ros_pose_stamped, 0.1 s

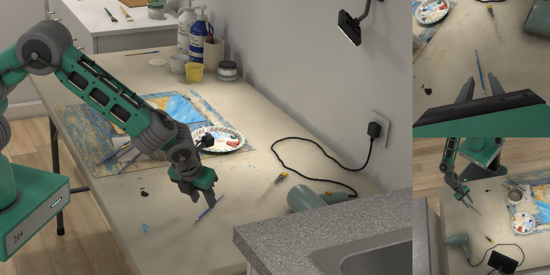R 522 273 51, 7 52 -85, 99 -14 0, 38. Camera 1043 -1146 994, -31 84 -45, 93 36 4
pose: {position: {x: 0.5218, y: 0.2733, z: 0.0508}, orientation: {x: -0.728, y: -0.630, z: -0.204, w: 0.178}}
gripper: {position: 0.0381}

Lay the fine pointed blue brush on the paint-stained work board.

pose: {position: {x: 0.5216, y: 0.2859, z: 0.0297}, orientation: {x: -0.729, y: -0.628, z: -0.206, w: 0.180}}
gripper: {position: 0.0223}
